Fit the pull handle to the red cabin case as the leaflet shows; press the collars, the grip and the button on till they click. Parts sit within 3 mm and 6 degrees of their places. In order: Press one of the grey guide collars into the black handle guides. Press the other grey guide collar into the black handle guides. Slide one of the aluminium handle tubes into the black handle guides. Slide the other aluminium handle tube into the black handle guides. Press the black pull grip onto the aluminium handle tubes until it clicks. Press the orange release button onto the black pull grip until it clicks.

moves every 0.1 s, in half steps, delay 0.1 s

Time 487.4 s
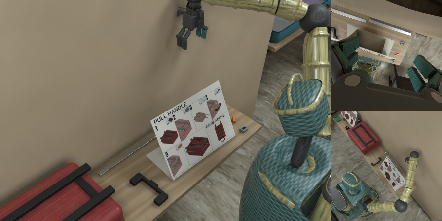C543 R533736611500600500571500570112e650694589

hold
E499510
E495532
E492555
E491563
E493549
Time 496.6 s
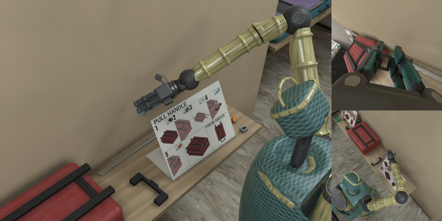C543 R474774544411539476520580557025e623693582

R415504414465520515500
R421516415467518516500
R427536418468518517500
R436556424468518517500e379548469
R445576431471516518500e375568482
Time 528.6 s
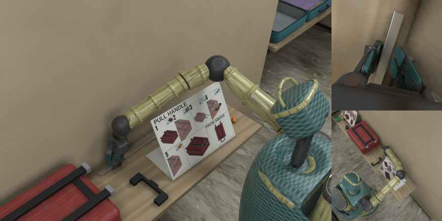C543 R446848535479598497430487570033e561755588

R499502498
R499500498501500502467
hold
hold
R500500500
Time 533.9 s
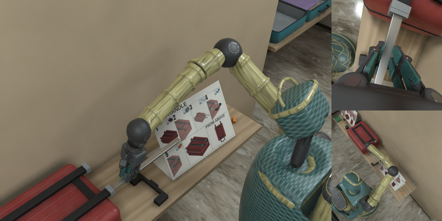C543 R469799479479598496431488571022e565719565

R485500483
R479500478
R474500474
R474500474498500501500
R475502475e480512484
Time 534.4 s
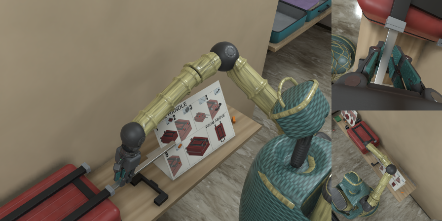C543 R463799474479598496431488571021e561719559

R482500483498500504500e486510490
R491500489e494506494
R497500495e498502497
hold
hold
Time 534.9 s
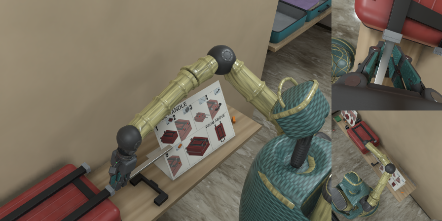C543 R460800471478597495431488571021e557721556

hold
R500500500500500500514
hold
hold
hold
R501496502
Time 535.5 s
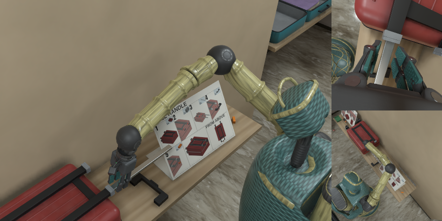C543 R460800471478597495431488571036e557721556

R506490506
R517484515
R530480529
R546482547501500497464e539484544
R561488563502500492500e548488557
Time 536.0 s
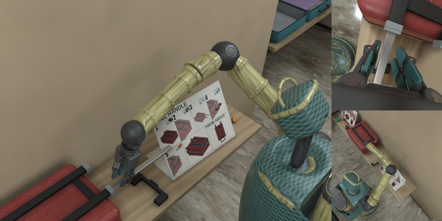C543 R466796477478597495431488571035e564718562

R573494575503500489500e556492566
R582498581503500489500e563494571
R585502583503500489500e566494572
R585504586503500489500e570496570
R585504586503500486500e572500566
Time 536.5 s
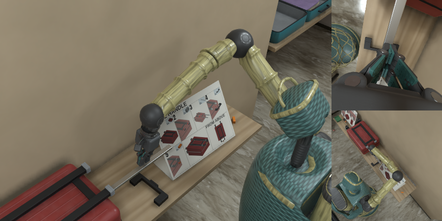C543 R488795498486599497430493571000e581716581

R585504586503500486500e573504563
R584504584504500488500e575504559
R583504583504500488500e576506557
R577510574503502489500e571510550
R565518566503500489500e560512543
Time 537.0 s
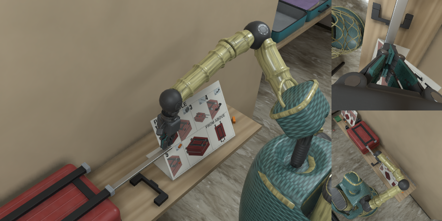C543 R510797520496600499430498571000e602718597

R550528549502500492500e542514533
R530532529e520514521
R513530513
R502520503
R499510498
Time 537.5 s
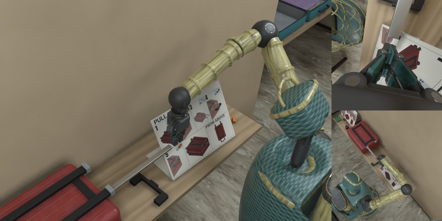C543 R517804528499600500430500571000e608720603

R499504498
hold
hold
hold
R497500495
R491498489
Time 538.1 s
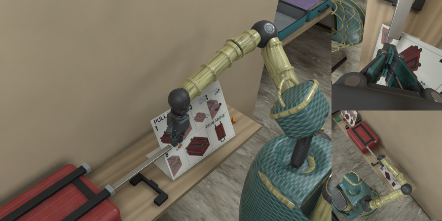C543 R517805528499600500430500571000e607721603

R481496481
R474496474e467498481
R467496466e457500477
R460496459e450498470
R453496452e443496462
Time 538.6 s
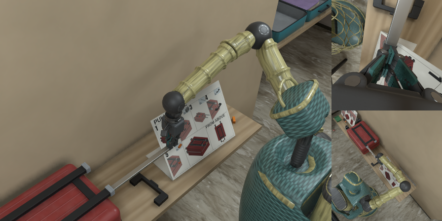C543 R509803520500600500430500571000e598720597

R445498447e439496456
R438498439500500500500e430498449
R434498433e426502442
R428500427e425504436
R427500425e425506434
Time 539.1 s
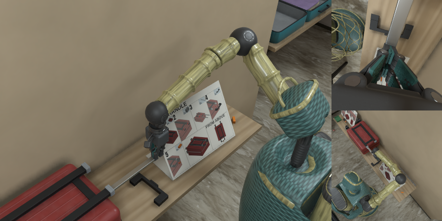C543 R494803505500600500430500571000e583719586

R427498425e429508431
R428500427e432510429
R429500429e436514432
R432500434e441514433
R443500443e451514441
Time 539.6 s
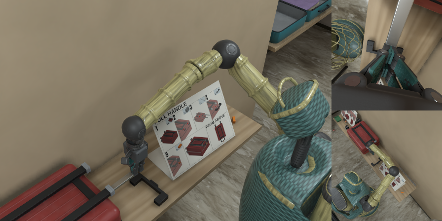C543 R475803486500600500430500571000e563722567

R454498453e463512452
R465498467
R475500475
R482500483
R486500485
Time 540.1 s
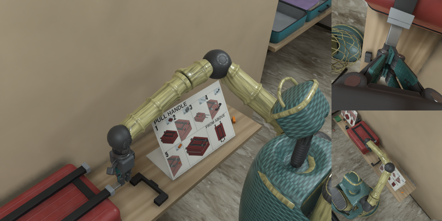C543 R464803476500600500430500571000e554725554

R492500491
R494500494
R494500494
hold
hold
R499494498
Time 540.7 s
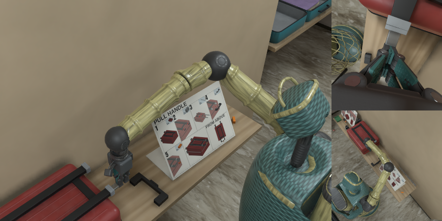C543 R463803475500600501430500571000e552725552

R503488505500500500505
R510478515e513494518
R515468528501500502509
R523460547
R528452560499502503518e545476550
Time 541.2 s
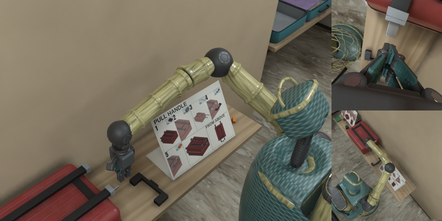C543 R465797479499600501430499571000e555723555

R533448579499502503500e555478562
R537448593501500502523e563478567
R537450600501500502500e570480570
R539456603500502504503e572484570
R539464608e575490571
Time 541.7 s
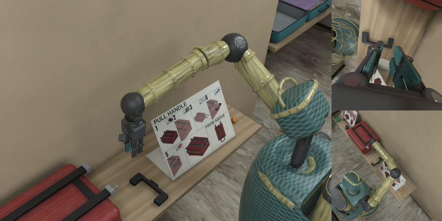C543 R475784502496600501431497572028e571717571

R539468610499502503500e576496568
R537474611500504504500e576502568
R538478613500504504500e576506565
R539480615500504504500e577508563
R538484613e577512558
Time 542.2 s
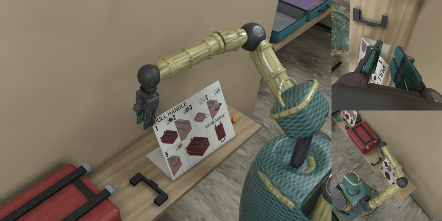C543 R487776535491600501433494574029e596717594

R538486613500502504500e576514554
R537492609500502504500e574518550
R538506601500502504500e567524547
R534526592502502503500e561528544
R533550583502500503500e554534541
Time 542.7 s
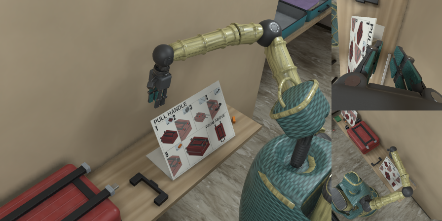C543 R497777564487599501435491575029e616723607

R534568573e550540542
R533586564504498502500e544546541
R532596558504496502500e541548538
R531602556504496502500e539550537
R531602556504496502500e537550533
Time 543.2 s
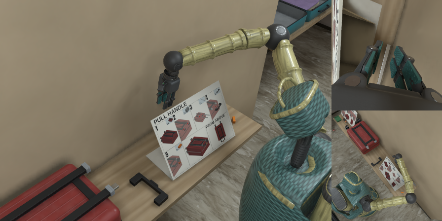C543 R505797580485599502433488574029e626733616

R532602555504498502500e539552532
R532602555504498502500e538552530
R531598556504496502500e536550527
R528592553e533548522
R525578543503498501500e528540518
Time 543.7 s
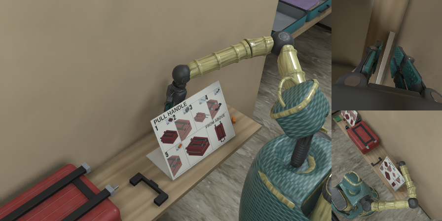C543 R513825595483598505431484571029e636747625

R521562534504498502500e523532514
R514542522
R508528516
R503512508
hold
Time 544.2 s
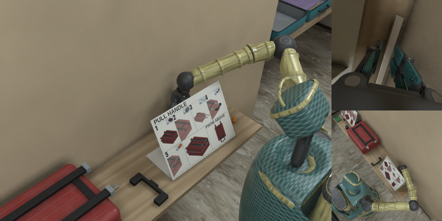C543 R518838603482598506431483570029e641754628

hold
hold
hold
Re500488496
R499500498e494464487
Re490446480
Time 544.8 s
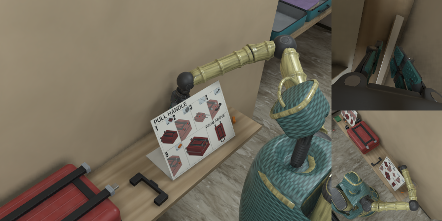C543 R518838603482598506431483570029e641754628

Re488440477
Re486440474
Re485440472
Re484440470
Re482440467
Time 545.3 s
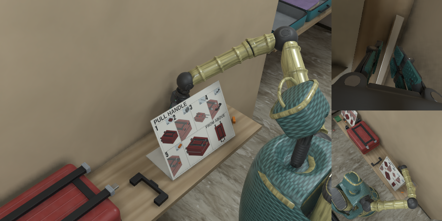C543 R518838603482598506431483570029e638739622

Re480442465
Re483450468
hold
hold
hold
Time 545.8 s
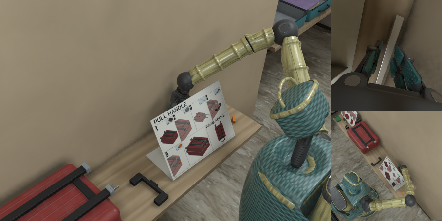C543 R518838603482598506431482570029e634726614

R497506502
R492512505500498500500
R489522509
R488526510
R492528505
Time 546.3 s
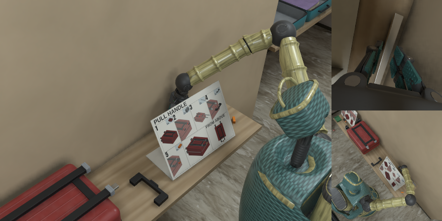C543 R516841604482598506430483570029e632727615

R497528502
R498524501
R500520500
R500514500
R500508500
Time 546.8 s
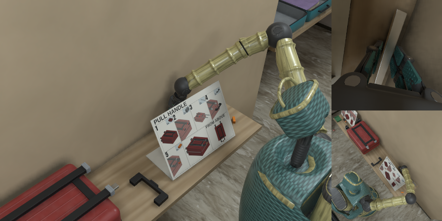C543 R515848605482598506430483570029e628730615

R500506500
hold
hold
R500504500
R500500500500500500471
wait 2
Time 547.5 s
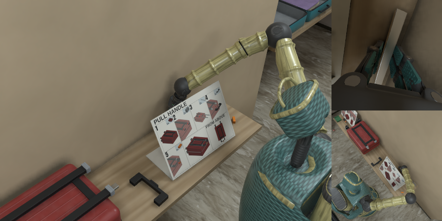C543 R515848605482598506430483570022e628730615

hold
hold
R500494496
R499486491
R500474486
R500466481
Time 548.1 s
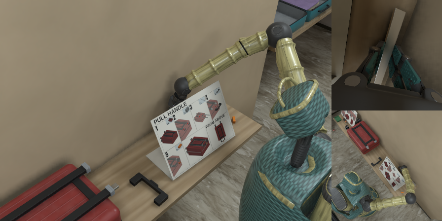C543 R515847604482598506430483570022e628729615

R499470484
R498480489
R500490496
hold
hold
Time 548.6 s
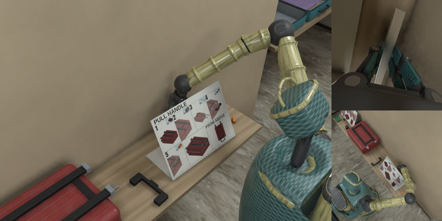C543 R515841601482598506430483570022e629725613

hold
R499494498e505504504
R498486497
R495472492
R489458483
R481440470503502501500
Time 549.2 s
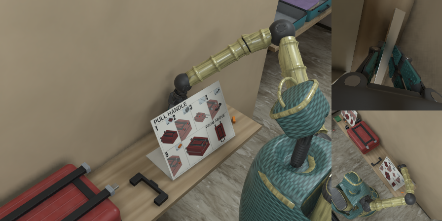C543 R514838600482598506430483570022e630725613

R473428460e490464473
R464418450501504502500e483462468
R456414440501506502500e474456462
R451410436502506503500e470452455
R449410433502506503500e468454452
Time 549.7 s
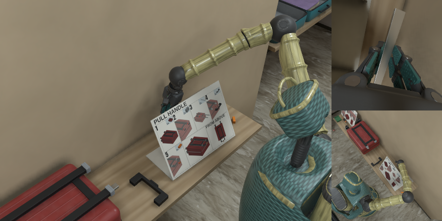C543 R506818589480598508433481572022e626715605

R448414431e464458450
R445422428501504502500e458464451
R441438424e449472452
R436454420e439478451
R430470414500496500500e428488449
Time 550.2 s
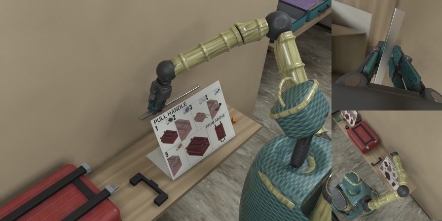C543 R490795568479597510436479574022e611703589

R425482410e420496448
R424494406499496498500e415502447
R423500404499494498500e414508445
R427504402499494498500e416512444
R429506403498496497500
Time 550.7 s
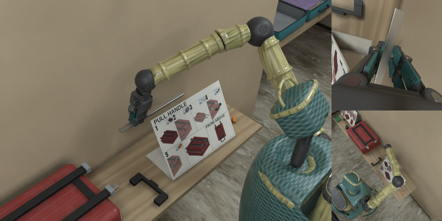C543 R470792543480598509433480572022e588704574

R433510400496496498500
R436512401496496498500e425522441
R443514413e434524447
R450516425497498499500
R462516443
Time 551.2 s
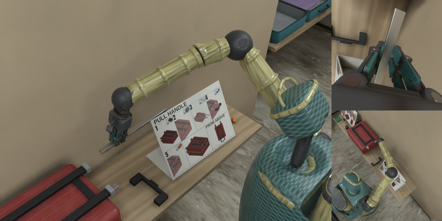C543 R452795518483598506431484570022e568710558

R473514460
R483510477500500500500
R491506489
R495502496
R499500498
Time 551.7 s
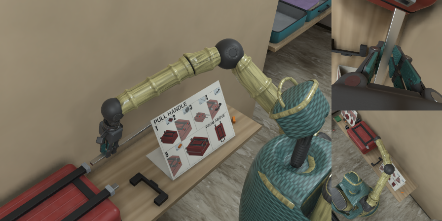C543 R447798510483598505430485570022e563712553

hold
hold
hold
R498500497
R494502494501500502500
R493504493501502502500
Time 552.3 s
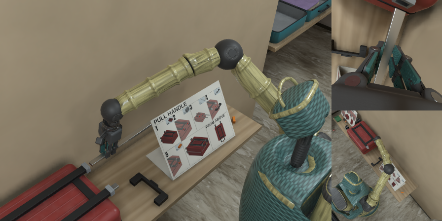C543 R446799509483598505430484570022e562712552

R493504493
R494502494
R496500493
R495500492
R492500491
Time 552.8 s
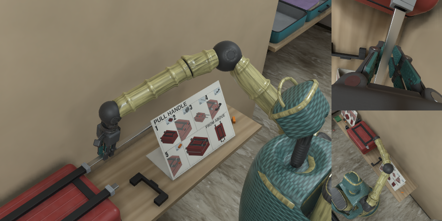C543 R444799507482598506431484570022e561713550

hold
hold
hold
R499498498e498504501
R497498495e494506499
R491500489e490506492
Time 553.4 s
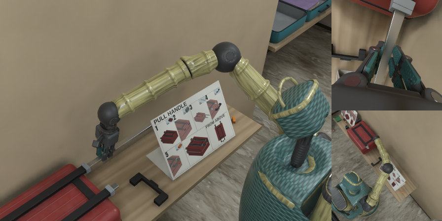C543 R443799506482598505431484570022e560714550

R484500482e485508483
R476500477e481512477
R471500473e477516474
R473502472501500502500
R477502474499500503500
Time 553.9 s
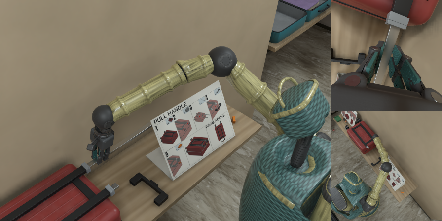C543 R437799501482598506431484571022e555717544

R483502480
R488502489
hold
hold
R499502498
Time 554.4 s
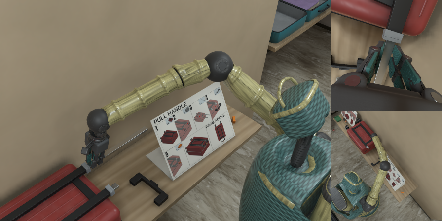C543 R434799497481598505431483571022e553718542

hold
R500502500500500500514
hold
hold
hold
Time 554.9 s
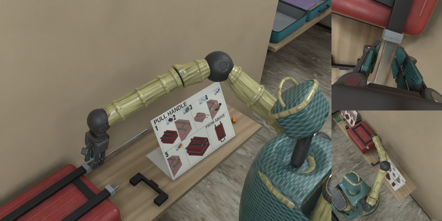C543 R434800497481598505431483571036e553718542

R502498499
R505492504
R512486511
R525480525499500498500
R538480538498500497464
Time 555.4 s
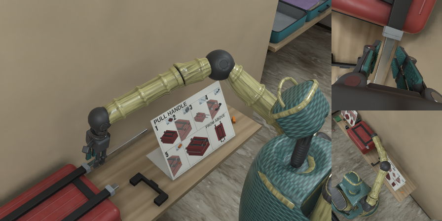C543 R436798499481598505431483571036e554717543

R552482557497500495500e542482559
R567490569496500490500e550486572
R576496580494500487500e554490579
R581500584493500485500e560492580
R585502586493500485500e562494579
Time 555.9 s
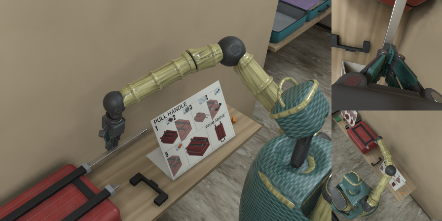C543 R452795516488599501430491571000e566713558

R585504586493500485500e562498577
R583502587493500485500e563500574
R583504587495498484500e565504570
R582504586495498484500e565506566
R580506582494500487500e563510562
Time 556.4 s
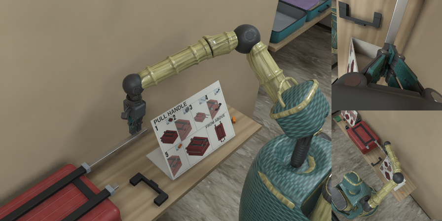C543 R475796539500600495430504571000e584712579

R571514571495500489500e555510553
R558524558496500490500e540514541
R536532539e523514528
R520532521500500496500
R507524507
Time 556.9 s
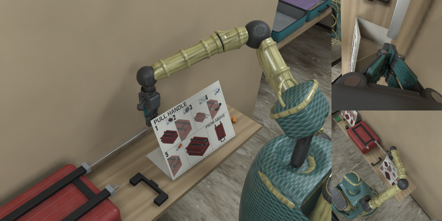C543 R490802554507599491430511571000e597715592

R500516500
hold
hold
hold
R497498495
R491498489
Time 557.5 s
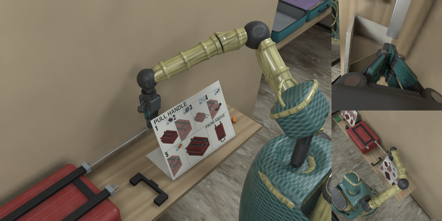C543 R490804555508599491430512571000e597716593

R481498481
R474498474
R467496466
R460494459e461506475
R450496451501500502500e452508469
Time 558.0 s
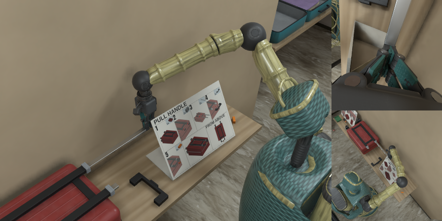C543 R484804548508599492430512571000e589716587

R445498447e448506462
R440498438502500503500e441504452
R436500432505500504500e439504444
R430500426506500506500e436506436
R427500425504500507500e437508433
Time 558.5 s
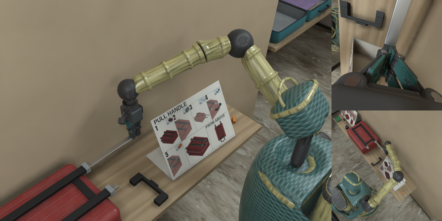C543 R470803534507600494430509571000e576717577

R427498425504500507500e438510431
R427498425506500506500e438514428
R431500428506500506500
R434500433503500505500
R443498443503500505500
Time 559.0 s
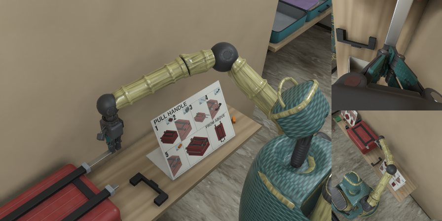C543 R450803514503600499430503571000e559721558

R454500453
R466500465
R476500477e481516481
R483500485
R487500487499500503500
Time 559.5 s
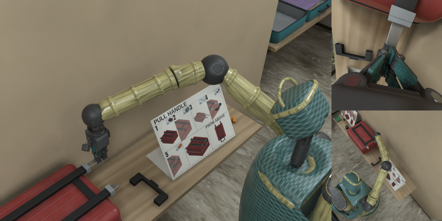C543 R439803503501600500430501571000e549725545

R491498489
R494498494
hold
hold
R500494500
